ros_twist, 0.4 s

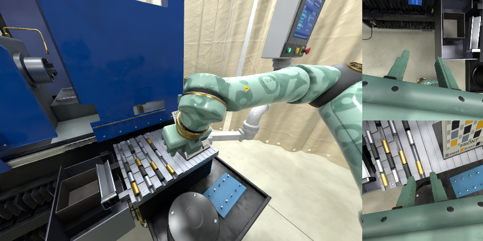R 493 -136 287, 44 6 -89, 11 -99 -1, 28. L 410 338 378, 50 0 -87, 0 -100 0, 50. Base. Head -23 29. Camera 233 -35 542, 81 -34 -48, -39 -92 0

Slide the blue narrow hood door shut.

right_twist: {linear: {x: -0.015, y: -0.251, z: 0.127}, angular: {x: -0.02, y: 0.08, z: -0.20}}
right_gripper: {position: 0.028}
left_twist: {linear: {x: 0.000, y: 0.000, z: 0.000}, angular: {x: 0.00, y: 0.00, z: 0.00}}
left_gripper: {position: 0.050}
cmd_vel: {linear: {x: 0.000, y: 0.000}, angular: {z: 0.000}}
head: {pan: 0.00, tilt: 0.00}
